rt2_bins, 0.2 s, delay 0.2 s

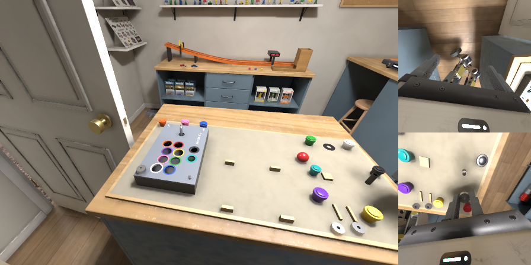R 206 -584 99, 0 -1 -100, -8 -100 1, 24. L 250 360 195, 0 0 -100, 71 -70 0, 110. Base. Camera 122 -29 418, 76 -27 -59, -34 -94 0

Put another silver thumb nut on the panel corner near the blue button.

0 155 153 131 128 129 188 221 128 128 128 128 128 128 0 128 128 128
